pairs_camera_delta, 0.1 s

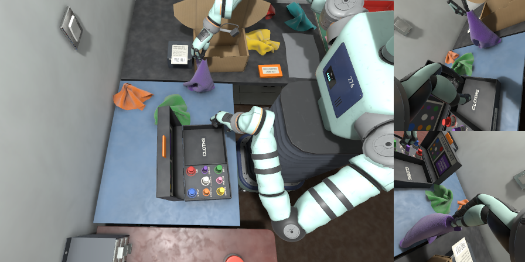R 12 -287 836, -2 39 92, -83 51 -23, 0, tips 11 30 106, 18 41 105, 3 41 106. L 92 -17 765, -2 39 92, 82 53 -21, 30, tips 13 -18 104, 17 -60 105, 4 -60 106. Base. Camera 870, 2 -39 -92

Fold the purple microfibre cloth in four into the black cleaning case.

R: position x=+12 y=+17 z=+8 rotation rx=-0.1 ry=+0.1 rz=-0.1 thumb thumb_x=+5 thumb_y=+36 thumb_z=-17 index index_x=-2 index_y=-19 index_z=-9 middle middle_x=+1 middle_y=-12 middle_z=-7 | L: position x=+0 y=+0 z=+0 grip=-1 thumb thumb_x=+0 thumb_y=+0 thumb_z=+0 index index_x=+0 index_y=+0 index_z=+0 middle middle_x=+0 middle_y=+0 middle_z=+0 | base forward=+0 left=+0 turn_left=+0.0
